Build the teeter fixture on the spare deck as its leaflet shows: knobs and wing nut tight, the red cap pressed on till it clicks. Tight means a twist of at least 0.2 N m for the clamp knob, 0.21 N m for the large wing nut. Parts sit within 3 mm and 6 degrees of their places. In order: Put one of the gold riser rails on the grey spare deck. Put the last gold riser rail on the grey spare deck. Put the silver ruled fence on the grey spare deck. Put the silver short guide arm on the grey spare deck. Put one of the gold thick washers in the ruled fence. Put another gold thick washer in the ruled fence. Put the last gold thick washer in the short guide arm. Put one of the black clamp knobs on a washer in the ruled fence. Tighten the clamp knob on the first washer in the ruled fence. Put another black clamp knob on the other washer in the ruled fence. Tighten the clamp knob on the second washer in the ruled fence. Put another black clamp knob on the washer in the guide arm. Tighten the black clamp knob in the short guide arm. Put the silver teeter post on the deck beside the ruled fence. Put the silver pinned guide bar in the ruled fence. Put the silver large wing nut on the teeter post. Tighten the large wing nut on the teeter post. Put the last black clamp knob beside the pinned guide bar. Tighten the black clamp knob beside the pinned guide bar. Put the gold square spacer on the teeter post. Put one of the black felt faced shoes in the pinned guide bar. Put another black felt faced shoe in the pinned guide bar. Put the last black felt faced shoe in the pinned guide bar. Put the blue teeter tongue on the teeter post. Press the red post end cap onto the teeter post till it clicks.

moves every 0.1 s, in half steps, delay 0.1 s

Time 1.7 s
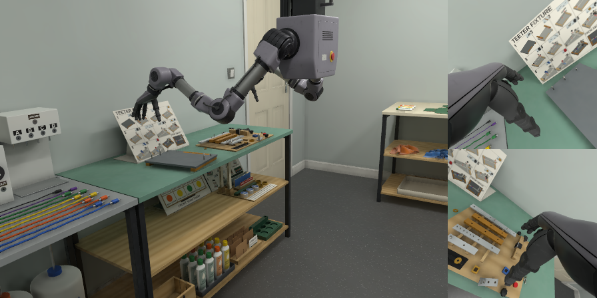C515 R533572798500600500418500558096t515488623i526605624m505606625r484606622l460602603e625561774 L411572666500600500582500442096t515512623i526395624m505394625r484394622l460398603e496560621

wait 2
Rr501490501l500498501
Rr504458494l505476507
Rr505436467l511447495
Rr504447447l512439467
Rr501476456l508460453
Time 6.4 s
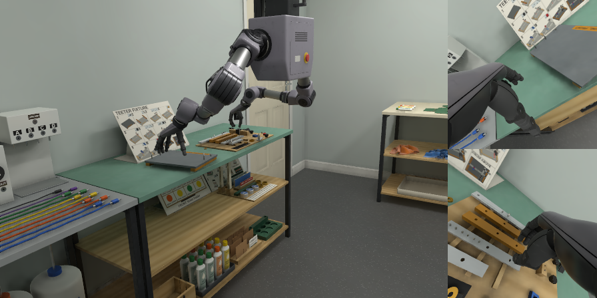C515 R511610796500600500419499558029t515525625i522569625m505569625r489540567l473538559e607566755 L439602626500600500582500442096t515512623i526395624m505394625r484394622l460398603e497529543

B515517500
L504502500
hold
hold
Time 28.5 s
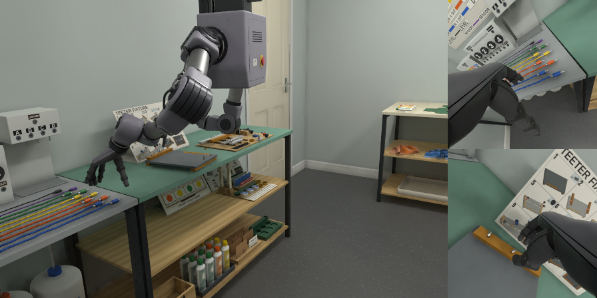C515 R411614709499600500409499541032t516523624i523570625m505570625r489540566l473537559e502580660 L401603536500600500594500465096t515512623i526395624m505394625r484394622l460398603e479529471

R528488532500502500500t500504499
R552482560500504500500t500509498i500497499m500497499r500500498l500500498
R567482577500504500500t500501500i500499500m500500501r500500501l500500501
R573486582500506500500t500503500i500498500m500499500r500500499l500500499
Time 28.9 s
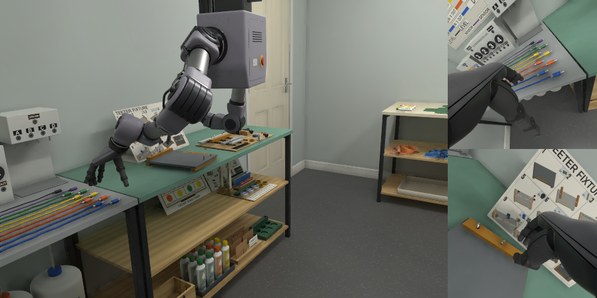C515 R418612717499600500409499542024t515529623i522568625m505568624r489540565l473537559e508580667 L401603536500600500594500465096t515512623i526395624m505394625r484394622l460398603e479529471

R573492582500506500500t500496501i500501501m500501501r500500501l500500501
R574498585500506500500
R574500585r500500501
R573498582500504500500
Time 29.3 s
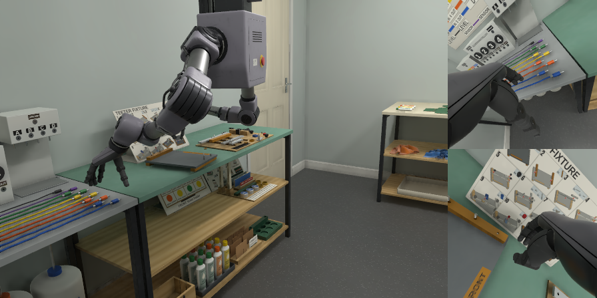C515 R434611735499600501411499546027t515526624i522569626m505569625r489540566l473537559e527576688 L401603536500600500594500465096t515512623i526395624m505394625r484394622l460398603e479529471

R573498582500506500500
R573500582500506500500t500499500
R574500585500506500500
R574500585500506500500
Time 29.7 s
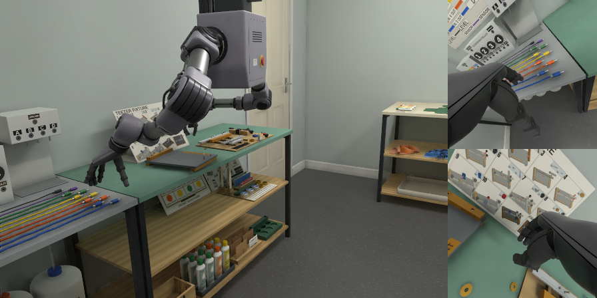C515 R450610753499600500413499549028t515525624i522569626m505569625r489540566l473537559e545560708 L401603536500600500594500465096t515512623i526395624m505394625r484394622l460398603e479529471

R573500582500506500500
R574500585500506500500
R572500584500504500500
R574500585500504500500
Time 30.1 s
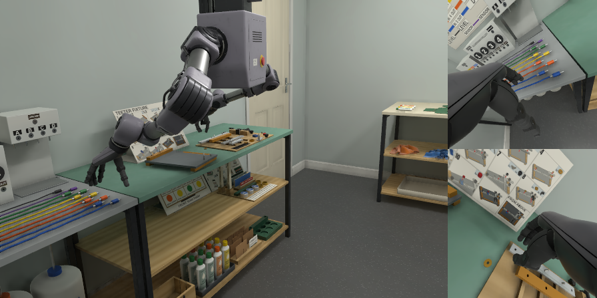C515 R466610771499600500415499553029t515525624i522569626m505569625r489540566l473537559e556538722 L402603536500600500594500465096t515512623i526395624m505394625r484394622l460398603e479529471

R573500582500506500500
R572500580501506498500
R566500575501506498500
R555500563
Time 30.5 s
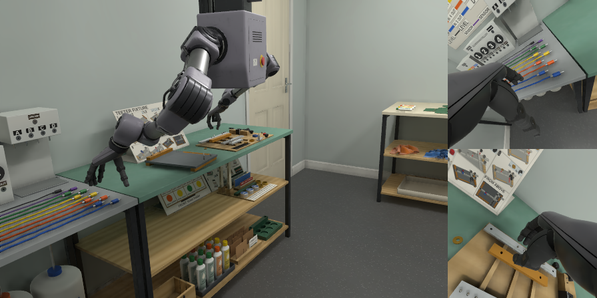C515 R482610789500600500417500556029t515525624i522569626m505569625r489540566l473537559e556521730 L402603537500600500594500465096t515512623i526395624m505394625r484394622l460398603e479529471

R547502553500504500500
R533500539
R517500521
hold
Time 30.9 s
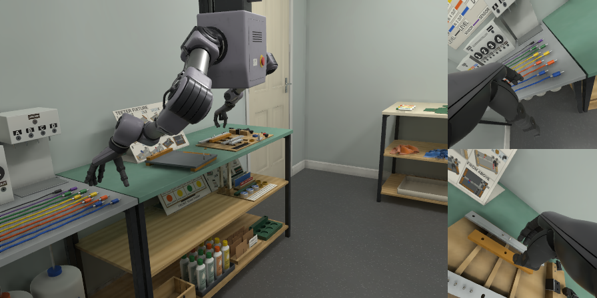C515 R491610799499600500418499558029t515525624i522569626m505569625r489540566l473537559e554519732 L402603536500600500594500465096t515512623i526395624m505394625r484394622l460398603e479529471

hold
R501500498
hold
R499506497
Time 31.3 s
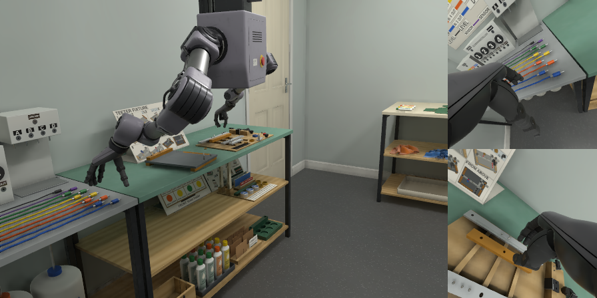C515 R491610799500600500418500558029t515525624i522569626m505569625r489540566l473537559e554519732 L401603536500600500594500465096t515512623i526395624m505394625r484394622l460398603e479529471

R495532491
R491558485
R490564483
R493554490
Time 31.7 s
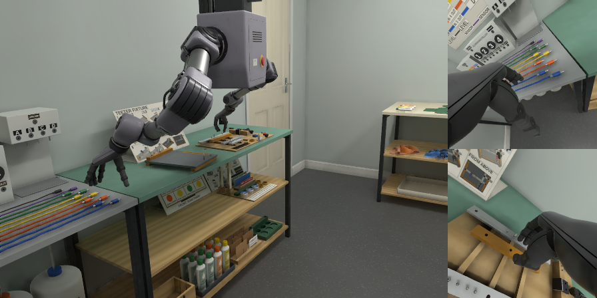C515 R490619797500600500418500558029t515525624i522569626m505569625r489540566l473537559e554529728 L402603536500600500594500465096t515512623i526395624m505394625r484394622l460398603e479529471

R498540499
R500528500
R500514500
hold
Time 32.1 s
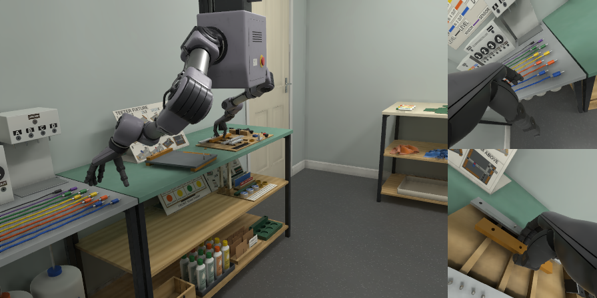C515 R489627796500600500418500558029t515525624i522569626m505569625r489540566l473537559e550540723 L401603536500600500594500465096t515512623i526395624m505394625r484394622l460398603e479529471

R500500500
hold
Rt500501500i500497500m500498500
Rt500505500i499494500m500495500
Rt500508500m500495500
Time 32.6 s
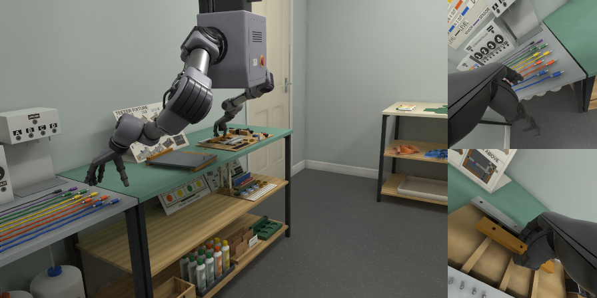C515 R489627796500600500418500558028t515525624i522568626m505569625r489540566l473537559e550541723 L401603536500600500594500465096t515512623i526395624m505394625r484394622l460398603e479529471

Rt500504501i500499500m500495500
Rt500499500i500498499m500499499
R500500500t501510497i499492498m500494498r500500499l500500499
Rt502521492i499487496m500490495r500500497l500500497
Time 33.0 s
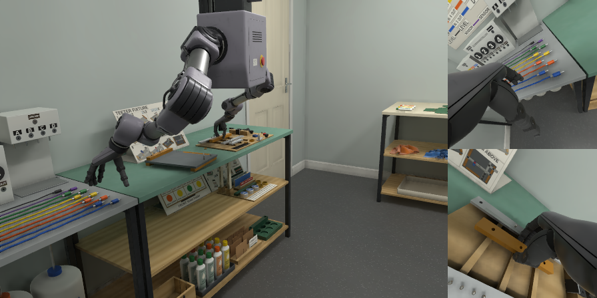C515 R489627796500600500418500558022t515528625i522565626m505565626r489540566l473537559e550541723 L401603536500600500594500465096t515512623i526395624m505394625r484394622l460398603e479529471

Rt503528489i499485495m500487494
R500492500500502500500r500500497
R497464497500504500500t503527490i499484495m500487495r500500497l500500498
R494436493501508498500l500500498
